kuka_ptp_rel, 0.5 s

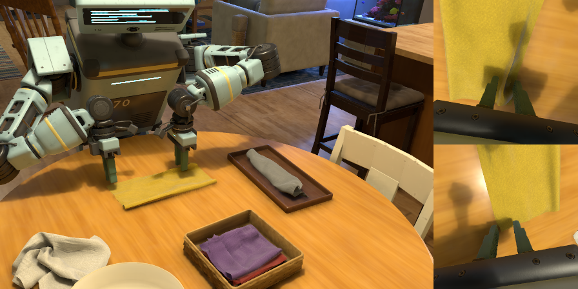R joints 87 41 -58 143 -122 114 173, 391 -168 32, 29 0 -96, 96 1 29, 28. L joints 138 22 -108 118 96 -73 3, 408 52 31, 0 0 -100, -100 1 0, 28. Torso joints 293. Base. Camera 1450 -469 717, -75 47 -47, 51 86 5

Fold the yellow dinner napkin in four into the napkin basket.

R: PTP_REL {A1 -0.51, A2 -0.50, A3 1.89, A4 -0.29, A5 2.16, A6 1.06, A7 -0.28}
L: PTP_REL {A1 1.79, A2 1.26, A3 1.87, A4 0.79, A5 2.39, A6 -1.76, A7 -3.94}
